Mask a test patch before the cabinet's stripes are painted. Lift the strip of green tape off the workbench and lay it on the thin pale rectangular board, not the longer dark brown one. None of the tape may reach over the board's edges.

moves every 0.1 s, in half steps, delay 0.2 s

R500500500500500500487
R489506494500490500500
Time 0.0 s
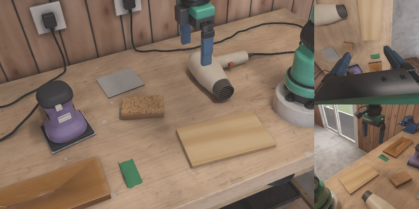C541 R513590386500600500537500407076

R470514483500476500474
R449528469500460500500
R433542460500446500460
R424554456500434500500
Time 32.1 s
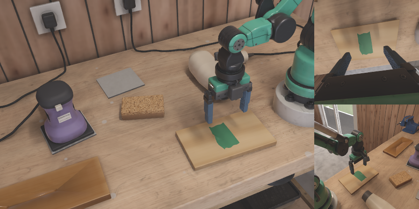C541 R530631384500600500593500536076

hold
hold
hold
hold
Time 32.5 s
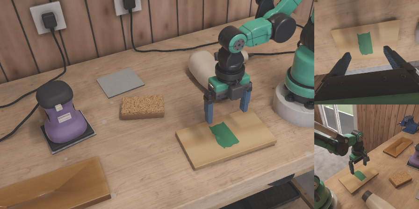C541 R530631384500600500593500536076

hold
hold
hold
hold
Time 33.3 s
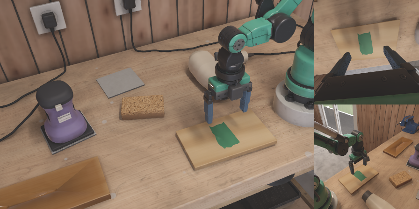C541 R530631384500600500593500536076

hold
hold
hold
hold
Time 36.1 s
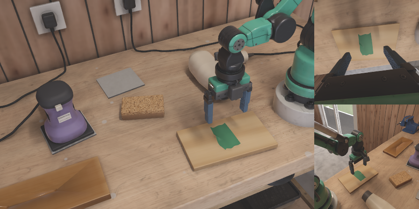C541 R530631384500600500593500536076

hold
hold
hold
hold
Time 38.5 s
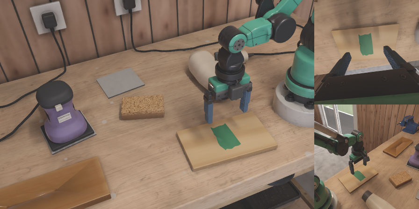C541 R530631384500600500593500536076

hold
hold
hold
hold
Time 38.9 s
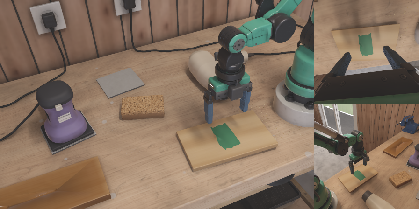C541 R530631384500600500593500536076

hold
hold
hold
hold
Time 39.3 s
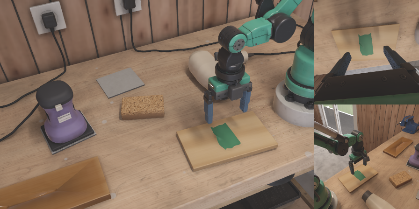C541 R530631384500600500593500536076

hold
hold
hold
hold
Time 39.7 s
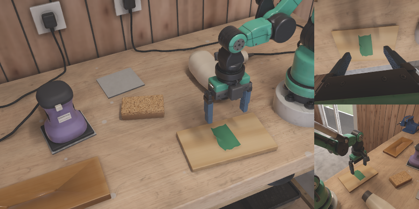C541 R530631384500600500593500536076

R501520494500506500500
R502542487500512500500
R501552484500516500500
R501552484500516500500
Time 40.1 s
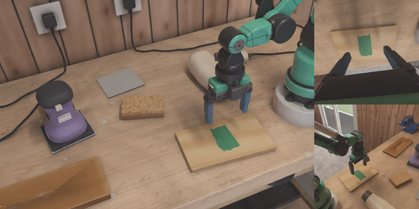C541 R530632384500600500594500534076

R502546489500510500500
R501536496500504500500
R500526500
R500514500
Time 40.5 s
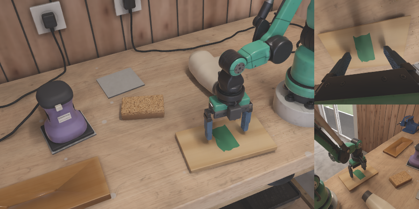C541 R530643381500600500597500525076

R500508500
hold
R500504500
hold
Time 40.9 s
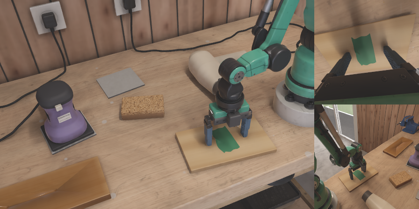C541 R530646381500600500597500524076

hold
hold
hold
hold
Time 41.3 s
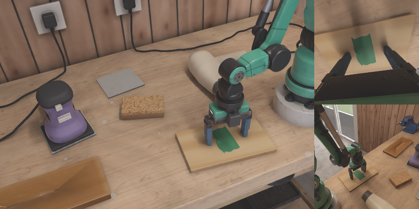C541 R530646381500600500597500524076

hold
hold
hold
hold
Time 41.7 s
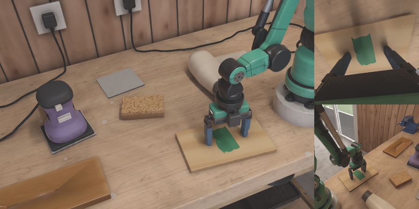C541 R530646381500600500597500524076

hold
hold
hold
hold
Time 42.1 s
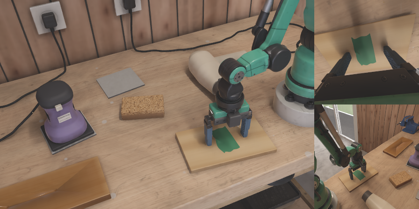C541 R530646381500600500597500524076

hold
hold
hold
hold
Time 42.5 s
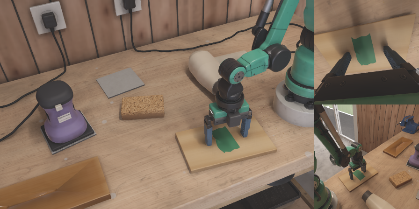C541 R530646381500600500597500524076

hold
hold
hold
hold
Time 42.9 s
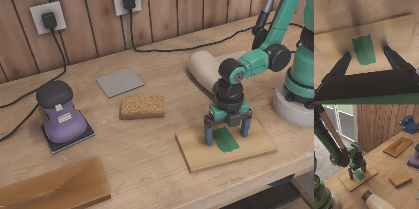C541 R530646381500600500597500524076

hold
hold
hold
hold
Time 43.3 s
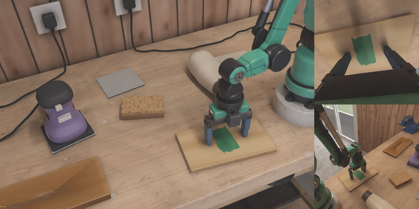C541 R530646381500600500597500524076

hold
hold
hold
hold
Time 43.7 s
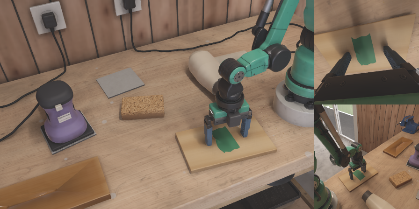C541 R530646381500600500597500524076

hold
hold
hold
hold
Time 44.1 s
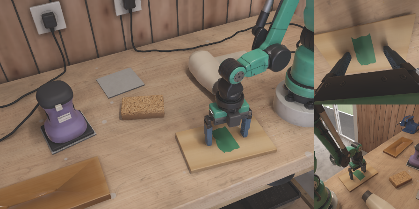C541 R530646381500600500597500524076

hold
hold
hold
hold
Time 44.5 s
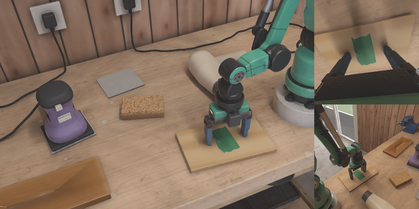C541 R530646381500600500597500524076

hold
hold
hold
hold
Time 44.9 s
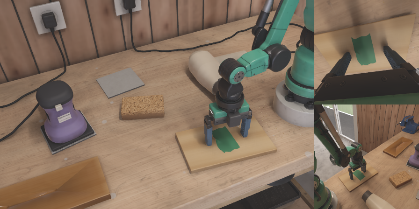C541 R530646381500600500597500524076

hold
hold
hold
R500502500
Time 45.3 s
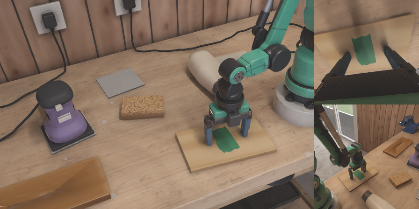C541 R530646381500600500597500524076

hold
hold
hold
hold
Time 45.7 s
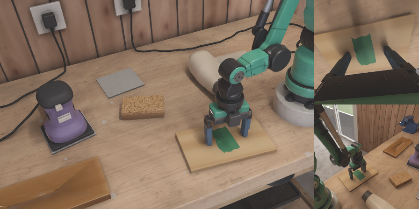C541 R530646381500600500597500524076

hold
hold
R500500500
hold
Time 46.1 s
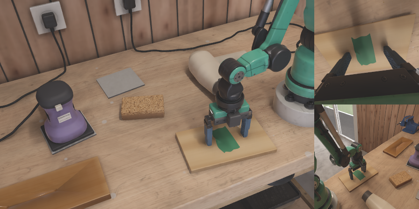C541 R530646381500600500597500524076

hold
hold
hold
hold
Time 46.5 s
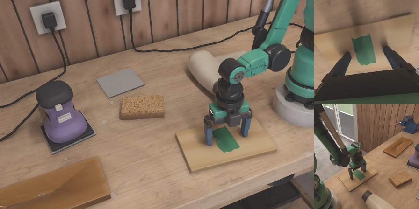C541 R530646381500600500597500524076

hold
hold
R500500500
hold
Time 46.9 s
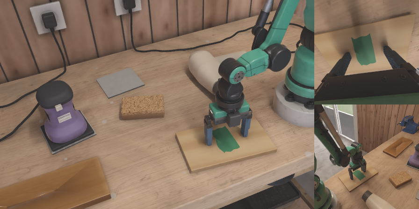C541 R530646381500600500597500524076

hold
R500500500
hold
hold
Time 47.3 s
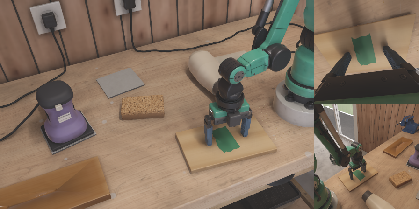C541 R530646381500600500597500524076

hold
hold
hold
hold
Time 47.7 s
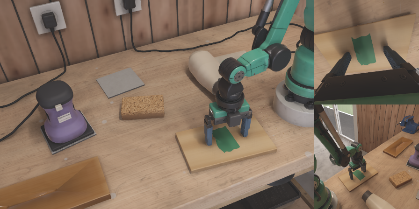C541 R530646381500600500597500525076

hold
hold
hold
hold
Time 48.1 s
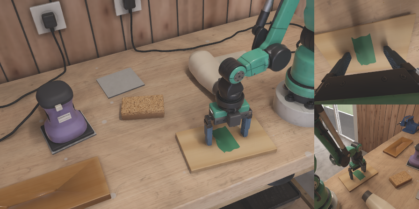C541 R530646381500600500597500525076

hold
hold
hold
hold
